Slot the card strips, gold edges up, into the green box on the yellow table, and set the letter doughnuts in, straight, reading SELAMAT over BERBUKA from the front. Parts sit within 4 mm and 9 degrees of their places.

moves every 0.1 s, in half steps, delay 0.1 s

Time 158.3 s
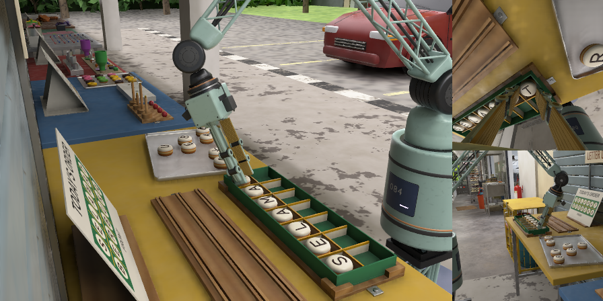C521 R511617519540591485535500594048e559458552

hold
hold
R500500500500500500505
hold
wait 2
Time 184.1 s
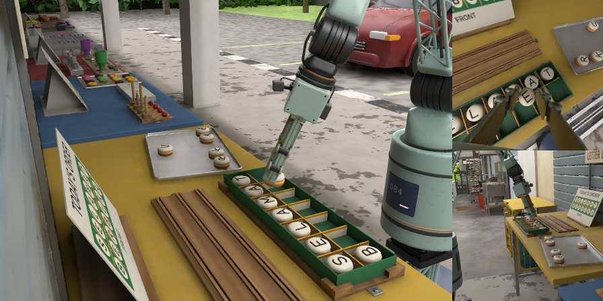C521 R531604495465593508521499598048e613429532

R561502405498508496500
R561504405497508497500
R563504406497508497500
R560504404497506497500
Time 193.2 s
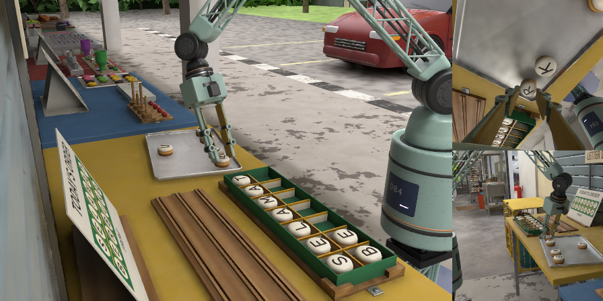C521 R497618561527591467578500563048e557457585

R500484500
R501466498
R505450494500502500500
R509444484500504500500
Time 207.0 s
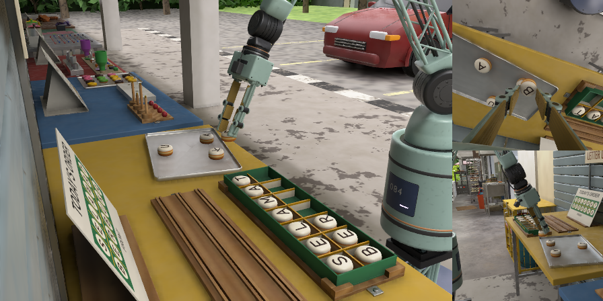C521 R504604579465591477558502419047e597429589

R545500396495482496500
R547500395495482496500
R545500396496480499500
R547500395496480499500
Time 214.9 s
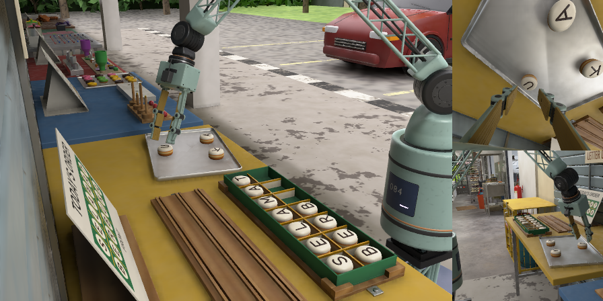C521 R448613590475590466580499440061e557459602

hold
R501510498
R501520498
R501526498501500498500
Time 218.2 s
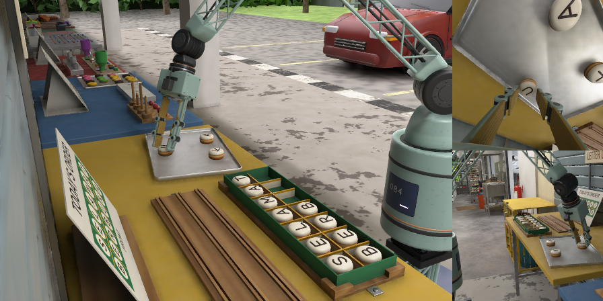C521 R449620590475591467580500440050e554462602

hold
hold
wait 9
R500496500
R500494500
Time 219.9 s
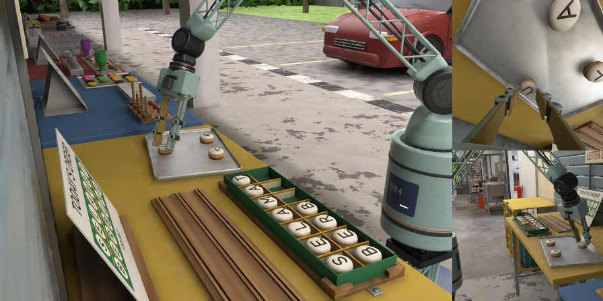C521 R449619590475591467580500440048e555461602

R500468500
R505450497
R512444486500498500500
R532450467500496500500
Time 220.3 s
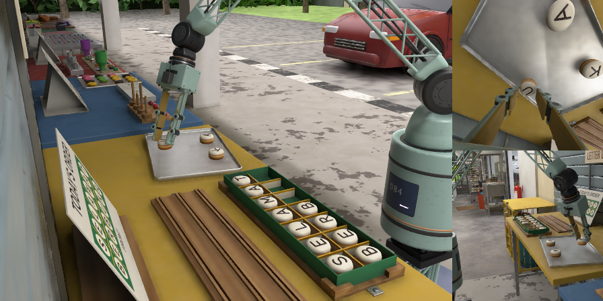C521 R449612590475591467580500440048e558458601

R550468448500496500500
R565484432498494499500
R574494424498492499500
R578500419500492497500
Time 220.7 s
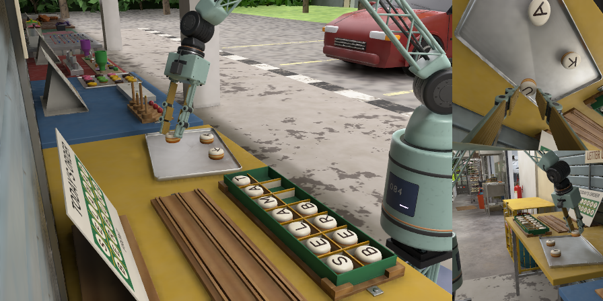C521 R459605579475591466581501442048e567449595

R579500418500492497500
R577500418500492497500
R578500419498490496500
R578500419498490496500
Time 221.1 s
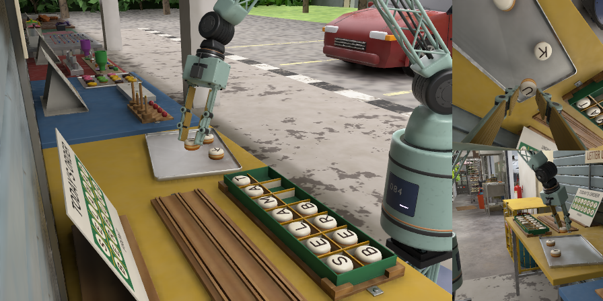C521 R476605562476591465584502446048e576441586

R577500421498492496500
R578498419497492497500
R578500419497490497500
R578500419498490496500
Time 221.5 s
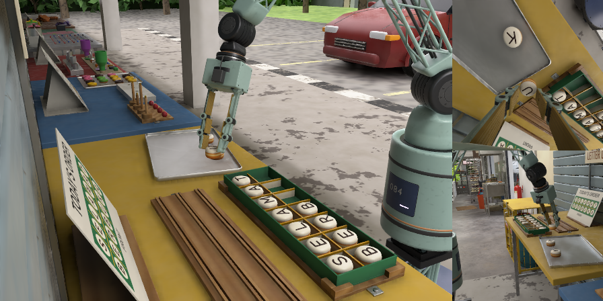C521 R493605544478591464587501451048e585435577

R578500417498492496500
R579500418497492497500
R578500419497492497500
R575500420497490497500
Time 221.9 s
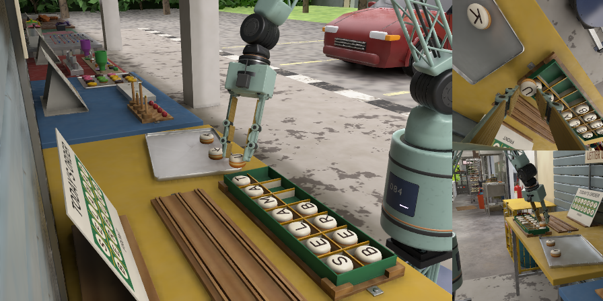C521 R510605526480591463589501455048e593431568

R577500418498490496500
R577502421500492497500
R578504419497492497500
R570508426497492497500
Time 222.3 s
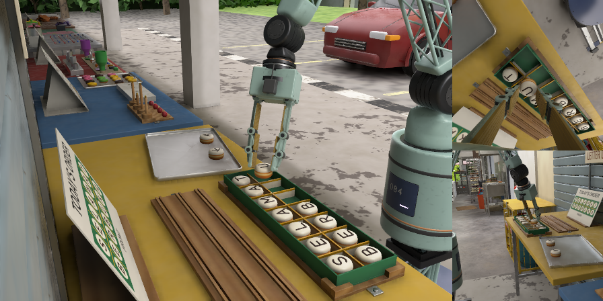C521 R527605509483591463592501460048e602428559

R561508436497492497500
R541508456
R521506476
R508506491
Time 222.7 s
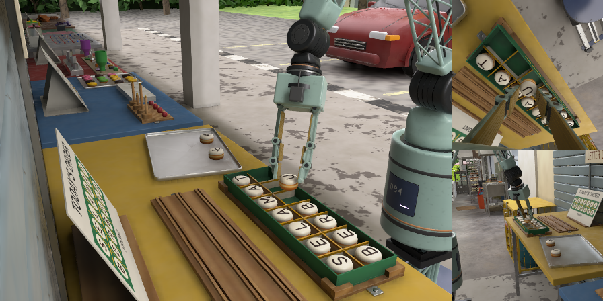C521 R540607495484591462593501464048e607427551

R501504498
R499502502498498499500
R500500500498498499500
hold
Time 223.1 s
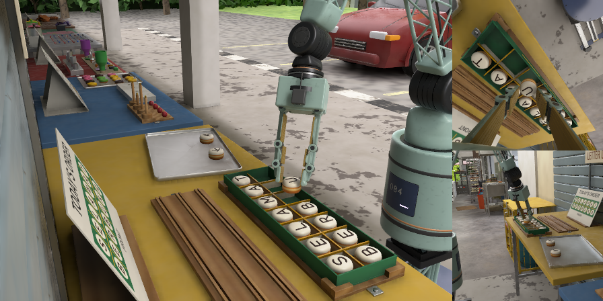C521 R541608494485591461594500465048e606427551

hold
R498512499
R498524499
R500534497
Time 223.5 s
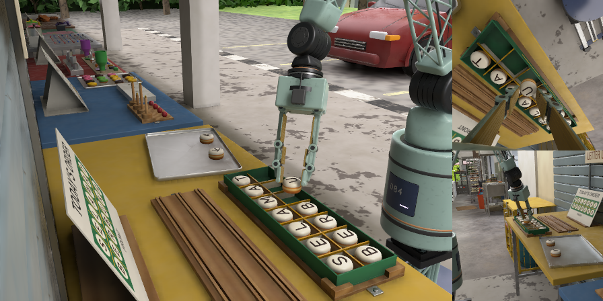C521 R541608494486591461594500465048e605428550

R503532500499502502500
R500528500
R502520501
R500512500
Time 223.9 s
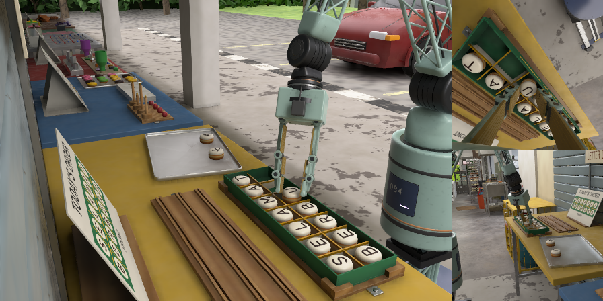C521 R541615494485591460593500464048e599431548

R500506500
hold
hold
hold
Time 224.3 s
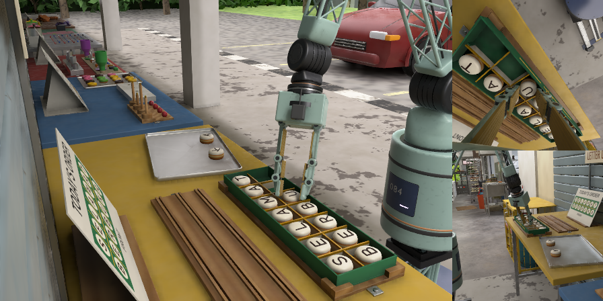C521 R541617494485591460593500464048e597432547

R500500500500500500505
hold
hold
hold
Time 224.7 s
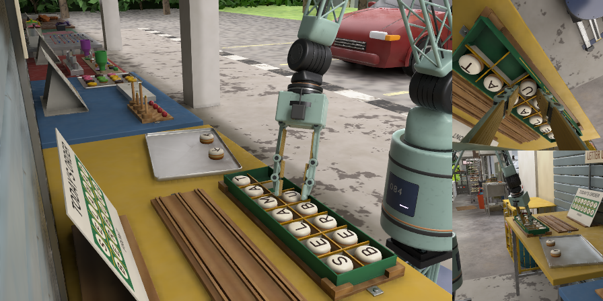C521 R541617494485591460593500464053e597432547

hold
hold
R500484500
R499466502
R498446506500498500500
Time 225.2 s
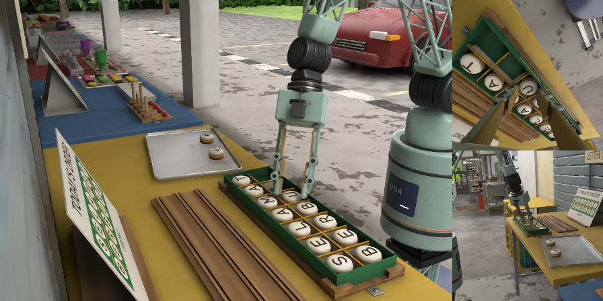C521 R541615494485590460593500464053e598431547

R491440513500494500508
R477450538501488498500
R463468563501484498500
R452486583498478499500
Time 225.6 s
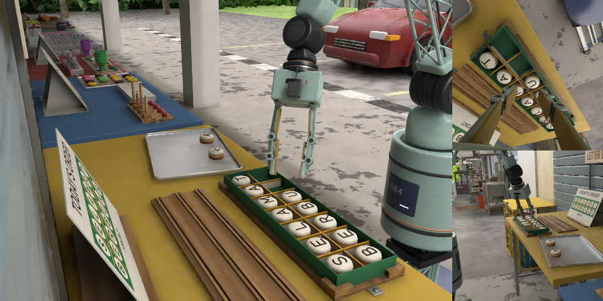C521 R538603500487591460595501470061e607426554

R447496594500474500500
R442504598501472498500
R444502597501472498500
R444502597503474500500
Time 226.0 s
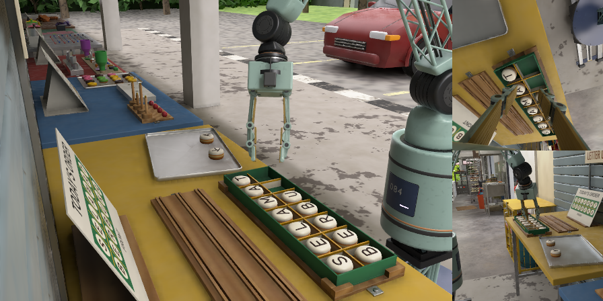C521 R527602520496590457599500490061e599428566

R444504597503474500500
R443506599502474501500
R443508596502474501500
R443512596504472501500
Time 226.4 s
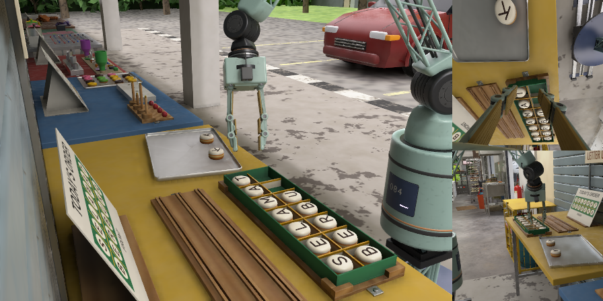C521 R515602541505590456600500510061e587434577

R443520596504472501500
R444526595503474500500
R445528593502474501500
R445530590502474501500
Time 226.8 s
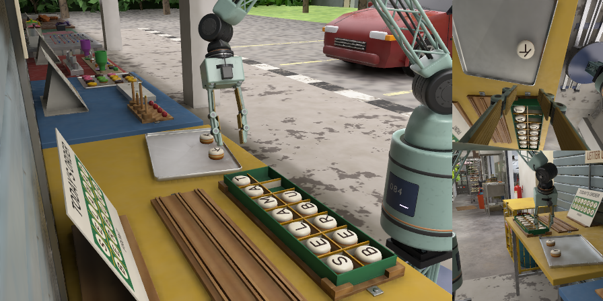C521 R503606562514590459595500530061e574443588

R452528586502478501500
R462526565503482503500
R475522541503488503500
R487516518504494501500
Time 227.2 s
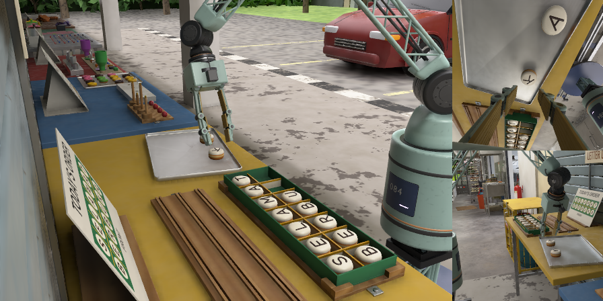C521 R493611579520590461589500545061e562453597

R495512506
R498506499
hold
hold
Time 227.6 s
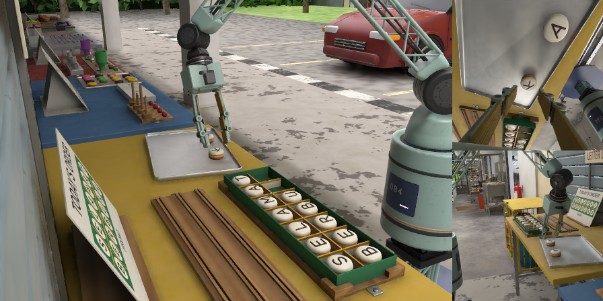C521 R492613580520591463589499546061e560456598

hold
R500510500
R500520500499502502500
R500524500
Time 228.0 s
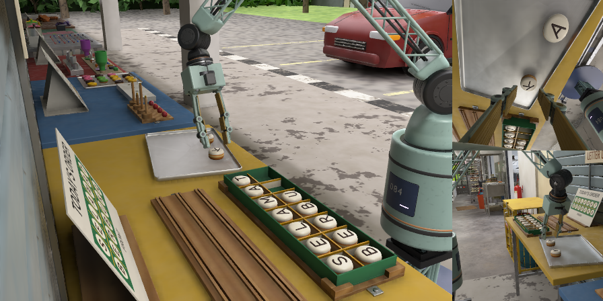C521 R492615580520591463589500546061e560456598

R500522503
R500518500
R500512500
hold
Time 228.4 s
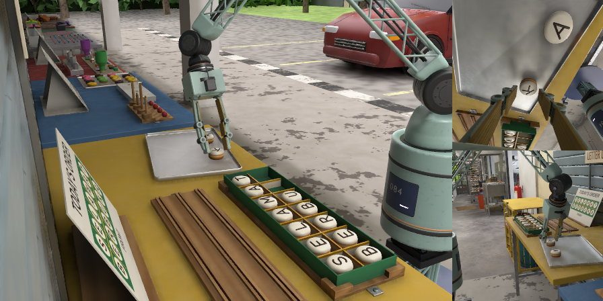C521 R492619580519590462589500546061e558458599

R500502500
R500502500502500501486
hold
R500500500500500500500
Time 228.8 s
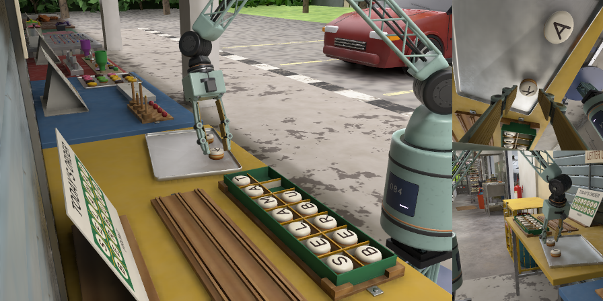C521 R492619580519591462589501546061e557458599

hold
hold
hold
hold
hold
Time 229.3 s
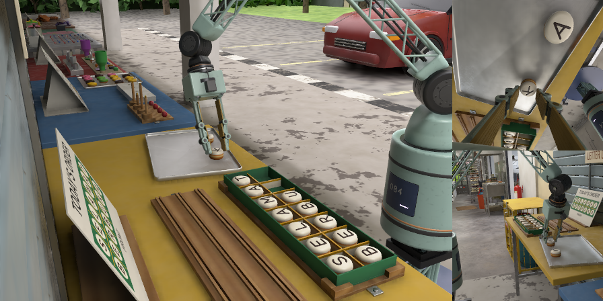C521 R492619580519591462589501546048e557458599

hold
hold
R500496500
R500492500
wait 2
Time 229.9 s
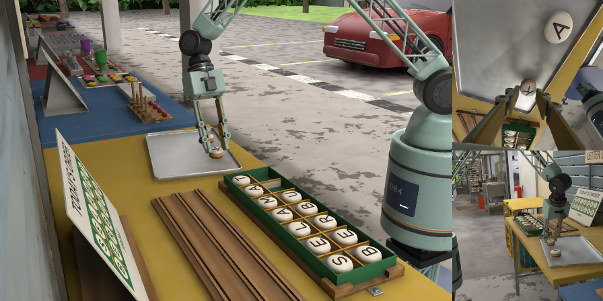C521 R492618580519591462589501546048e558457599

hold
hold
R500484500
R501466498
R505448494500502500500
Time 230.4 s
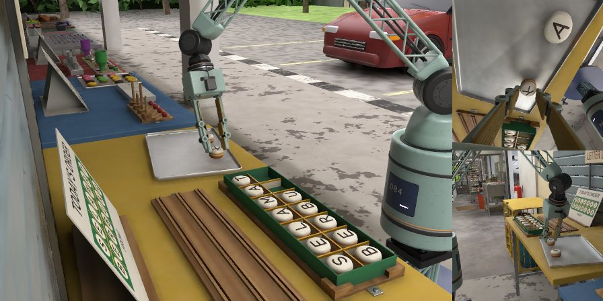C521 R492617580519591462589501546048e558457598

R509444484500506500500
R522452463500512500500
R535470438498520499500
R548484420498526499500
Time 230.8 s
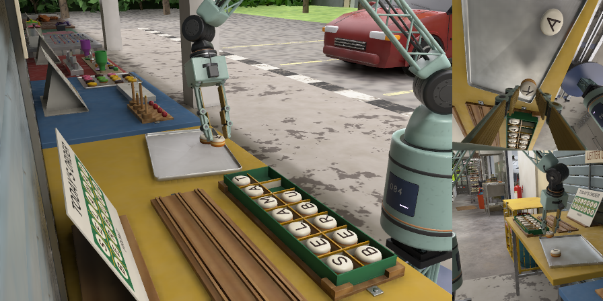C521 R495606576516591462591501541048e567449595

R555494410500530500500
R557498404500532500500
R557498404498532499500
R557498404497534497500
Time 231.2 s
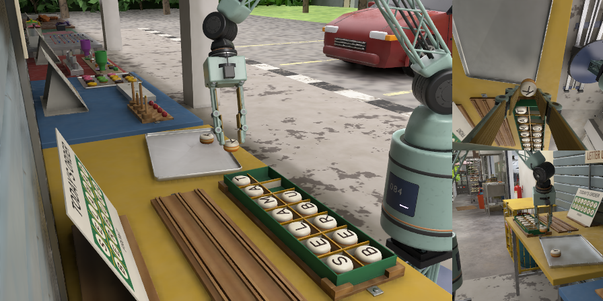C521 R506605557507591460598501520048e578440586

R557498404497532500500
R557500404497532500500
R560500404498532499500
R557502404498532499500
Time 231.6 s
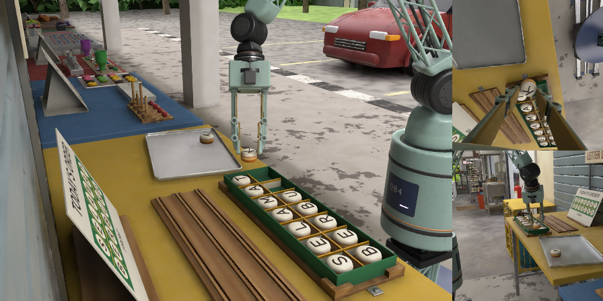C521 R518605536497591459600501495048e590432575

R556504405497530500500
R550506419496526499500
R541508432496522499500
R527508457496514499500
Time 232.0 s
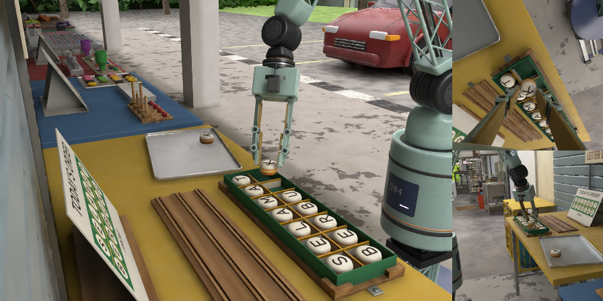C521 R530606516487591461596501472048e600428563

R514506478498506499500
R502504494
hold
R497502500497500500500
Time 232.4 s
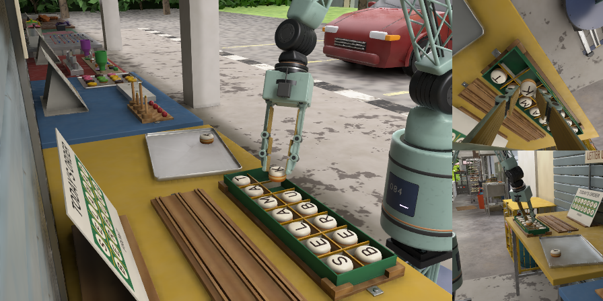C521 R534607510485591462594501465048e603427559

hold
hold
hold
R500512500498500499500
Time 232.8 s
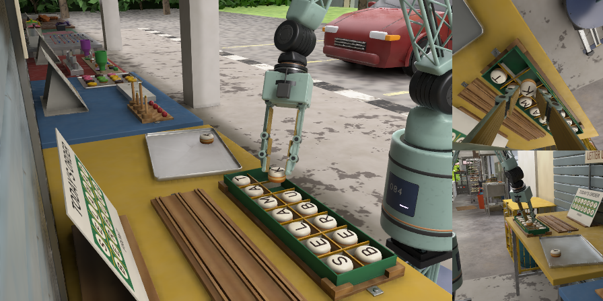C521 R534607510484591461594501465048e602427560

R500524500
R500532500
R503532500
R502528501
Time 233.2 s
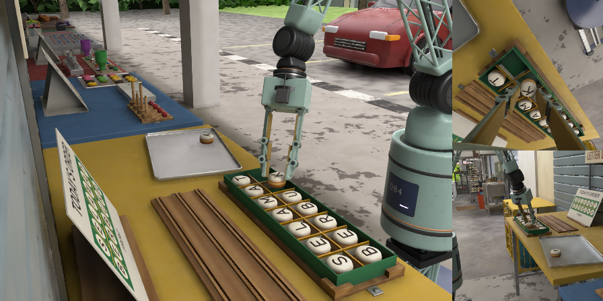C521 R534612510485591460594500465048e597430559

R502520501
R500512500
hold
R500504500501500498500
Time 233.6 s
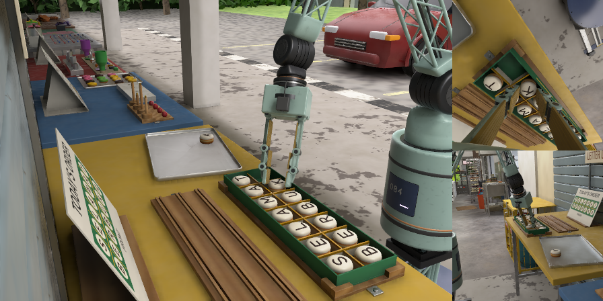C521 R534617510485590460594500465048e593432557

hold
hold
hold
hold
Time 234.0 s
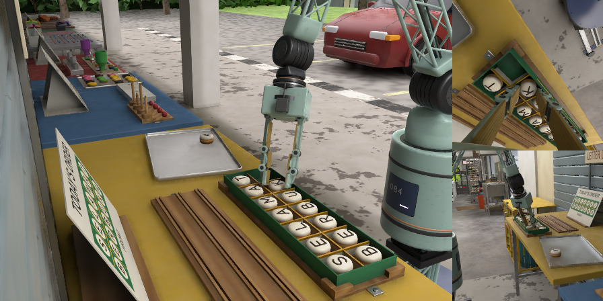C521 R534617510486591461594500465048e593432557

R500500500500500500506
hold
hold
hold
hold
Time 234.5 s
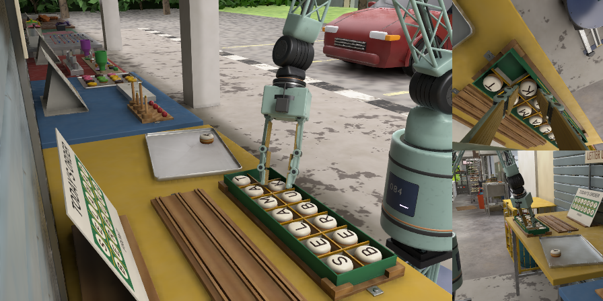C521 R534617510486591461594500465054e593432557

hold
R500484500
R500464500
R499446507500502500500
R493442518500502500507
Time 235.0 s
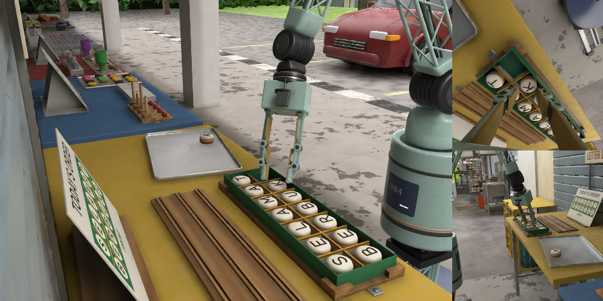C521 R534612510485591461593500464054e596430558

R480450541500504500500
R469466563498508499500
R459484584498510499500
R454496595500512500500
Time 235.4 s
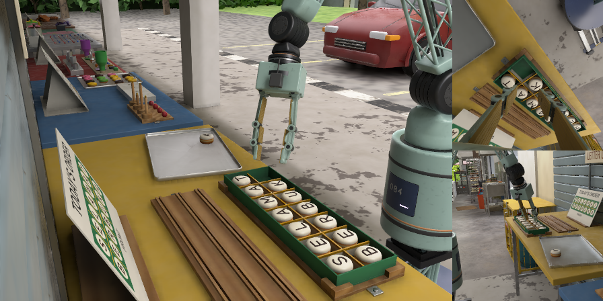C521 R529602521484590461592499460061e605425565

R449502601503512500500
R450502603503512500500
R450502603503514500500
R452502601503514500500
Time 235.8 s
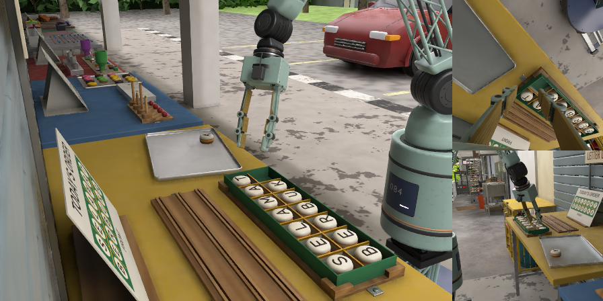C521 R519602543481590461588498452061e601427576

R453502600504514501500
R452502601503514503500
R452502601503514503500
R449504601504514501500
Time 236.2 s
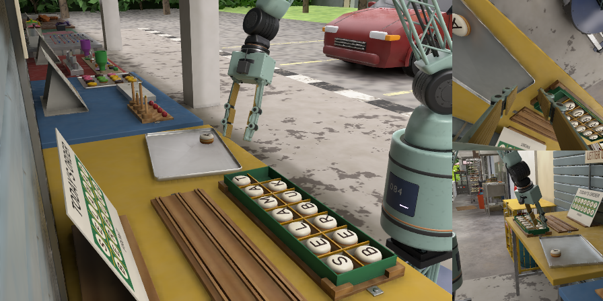C521 R509602565477590463583498444061e596429587

R449506601504514501500
R449512601504514501500
R450516600504514501500
R452522598504514501500
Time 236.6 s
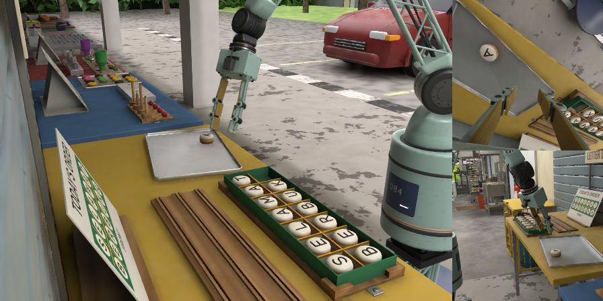C521 R498603587474590466578498437061e591433598

R452526598503512503500
R453528597503512503500
R457526589503512503500
R463524576503512503500
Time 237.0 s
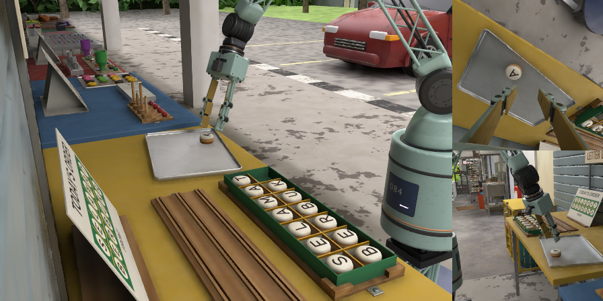C521 R488608609472590468572498431061e583440609

R474520551503510503500
R485516527
R492510509
R497508503
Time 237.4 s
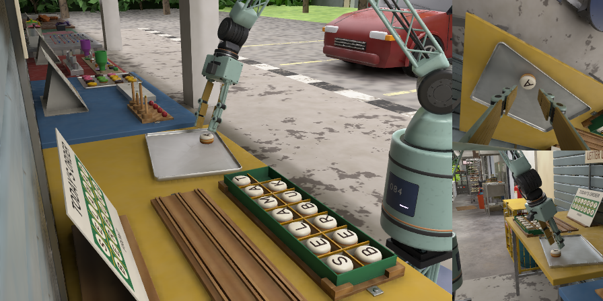C521 R483612618470590469569498427061e578444616

hold
hold
hold
R500510497
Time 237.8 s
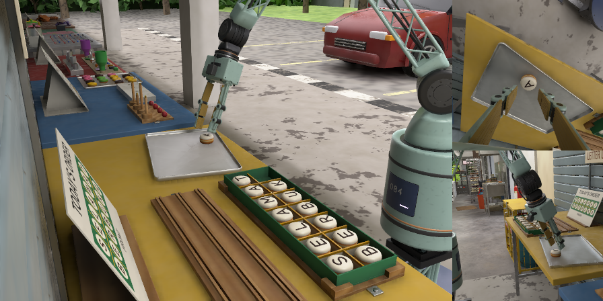C521 R483613618469590470568499427061e578445616

R500520497503500500500
R500526500
R500522500
R500518500
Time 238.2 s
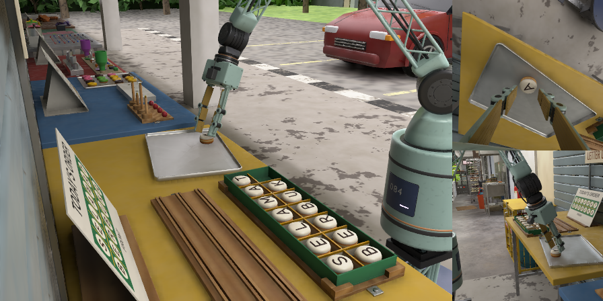C521 R483617618470591471568500427061e576446616

R500512500
R500506500
hold
hold
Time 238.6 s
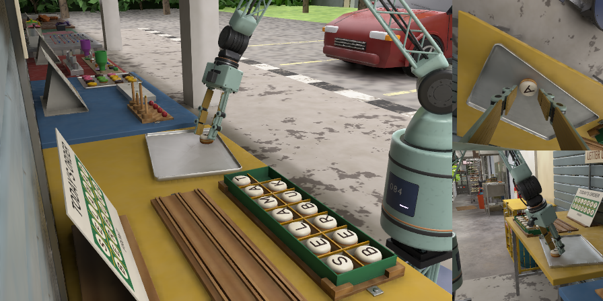C521 R483619618470591471568500427061e574448617

R500500500500500500487
hold
hold
hold
hold
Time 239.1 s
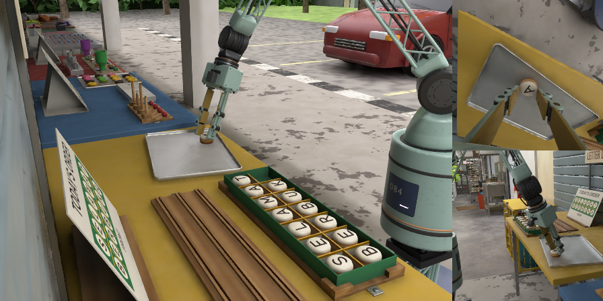C521 R483619618470591471568500427051e574448617

hold
hold
hold
R500496500
R500494500
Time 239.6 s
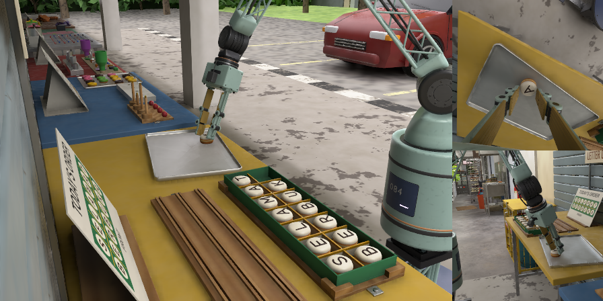C521 R483619618470591471568500427048e574448617

R500494500
hold
hold
hold
